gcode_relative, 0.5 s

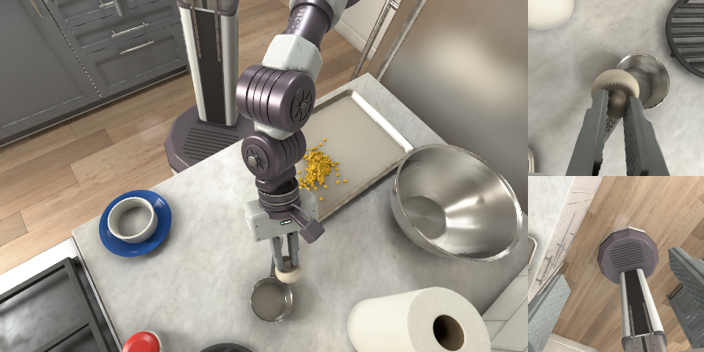R 476 -11 1264, 0 0 -100, 0 -100 0, 104. L 768 380 1026, 53 27 -80, 45 -89 -1, 17. Camera 875 312 1557, -46 0 -89, -16 98 8

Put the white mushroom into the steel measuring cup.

T1 G91 G1 X0.0 Y0.1 Z0.1
T2 G91 G1 X39.4 Y-12.6 Z-8.2 A0.9 B-1.5 C-8.6 S15.8
